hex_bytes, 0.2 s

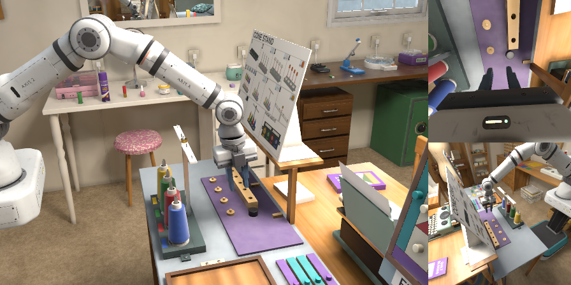R 50 551 1004, 10 99 3, 96 -10 25, 30. Camera 671, -1 39 92, 100 3 0

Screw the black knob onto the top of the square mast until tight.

8318F9A0E7CB7EF7FCBAF
